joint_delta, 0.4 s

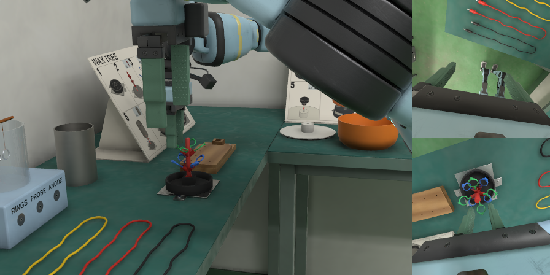R joints 140 42 -103 88 103 -87 -129, 580 -253 109, 1 3 -100, 12 99 3, 31. L joints 161 48 -95 100 120 -108 55, 459 259 292, 0 0 -100, 0 -100 0, 110. Torso joints 311. Base. Camera 309 859 416, 17 -95 -26, -98 -17 -2

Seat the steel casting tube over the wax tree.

R524464491424441553462557 L500500500499500500500500
